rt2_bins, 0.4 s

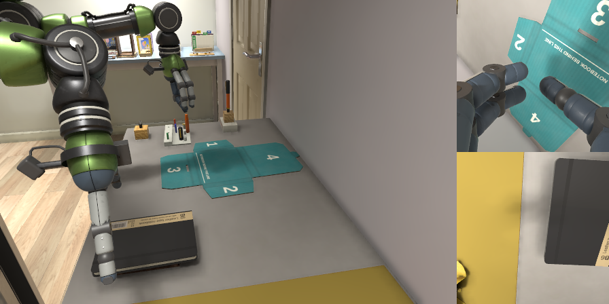R 144 -302 156, -1 0 -100, 23 97 0, 126, tips 0 -104 127, 12 100 130, -12 100 130. L 435 47 192, -2 -61 -79, 1 79 -62, 10, tips 0 15 146, 12 -13 147, -12 -13 147. Base. Camera 117 -673 453, 47 75 -47, 84 -54 -1

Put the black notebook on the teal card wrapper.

0 129 128 128 128 128 128 0 128 128 128 128 128 128 128 128 128 129 128 128 128 128 128 233 128 128 128 128 128 128 128 128 128 192 178 107
